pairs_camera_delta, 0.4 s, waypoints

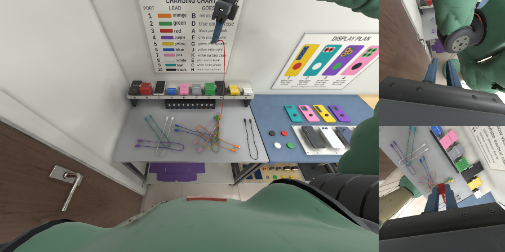R 107 -359 543, -15 52 84, 41 -74 53, 15. L -331 243 -84, 15 -13 98, 93 36 -9, 20. Base. Head -9 54. Camera 1548, 0 -58 -82

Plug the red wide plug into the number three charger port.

R: position x=+37 y=-42 z=-15 rotation rx=-0.2 ry=+7.2 rz=+9.8 grip=-15 | L: position x=+0 y=+0 z=+0 rotation rx=-0.5 ry=+0.0 rz=-0.4 | base forward=+0 left=+0 turn_left=+0.0 | head pan=+0.8 tilt=-0.2
